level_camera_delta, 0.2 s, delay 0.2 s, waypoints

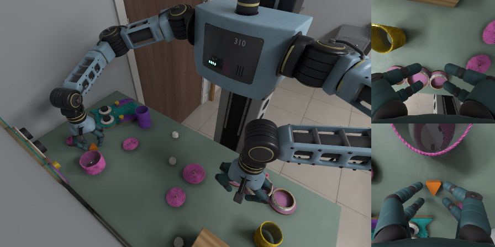R -377 594 474, 0 100 0, -93 0 -38, 37, tips 19 -27 131, 19 26 131, -19 27 131, -19 -26 131. L 149 516 239, 0 100 0, -88 0 48, 35, tips 18 26 110, 19 -26 110, -19 -25 110, -19 26 110. Base. Camera 618, 0 72 70, 100 1 0

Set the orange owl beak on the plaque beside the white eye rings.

R499510500500500500475t500508501i500489500m500491500r500511500 L501500500500500500499t500500500i500500501m500500500r500500500 B500500500
